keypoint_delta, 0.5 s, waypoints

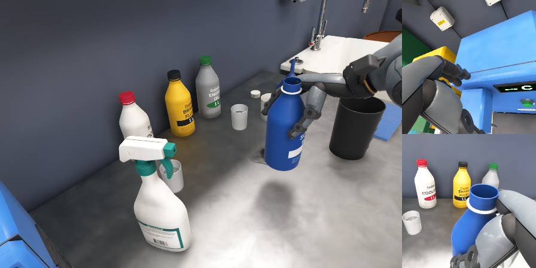R 140 297 423, -54 83 -11, -37 -12 92, 64, tips 19 11 124, 27 90 127, 6 93 125, -17 92 121. L -205 155 -10, 0 100 0, 98 0 -22, 96, tips 17 13 122, 29 -106 123, 6 -107 125, -18 -107 121. Camera 492, -6 60 80, 100 9 0

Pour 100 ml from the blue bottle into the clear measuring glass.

R498553491490494509506502484t502531494i500491501m500484499r499496501 L500500499500500500500499500
